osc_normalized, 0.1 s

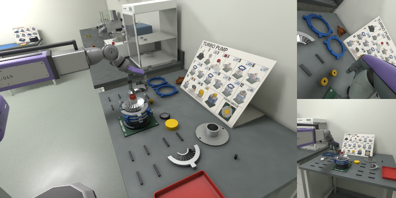R 727 -103 114, -7 -24 -97, 99 -15 -4, 35, tips 15 11 122, 15 86 123, 7 36 85, -8 31 78, -18 32 70. Base. Camera 401 -760 516, 41 73 -54, 83 -54 -11

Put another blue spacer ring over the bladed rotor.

[0.132, -0.004, -0.053, 0.054, -0.010, -0.021, -0.07, 0.000, -0.023, 0.000, 0.000, 0.016, -0.008, 0.005, 0.002, 0.007, 0.000, 0.000, 0.000, 0.000, 0.000, 0.000, 0.000, 0.000, 0.000]
